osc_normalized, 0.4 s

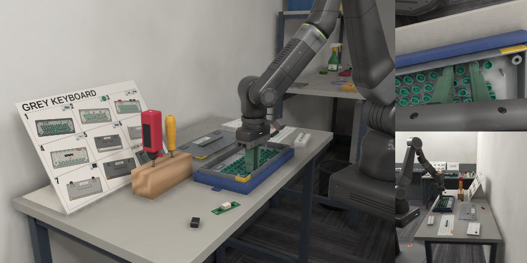R 293 329 43, 0 0 -100, -15 99 0, 20. Base. Camera -374 1085 448, 74 -61 -28, -64 -77 -2

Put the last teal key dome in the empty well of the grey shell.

[0.007, -0.007, 0.034, 0.000, 0.000, 0.000, 0.64, 0.000, 0.000, 0.000]
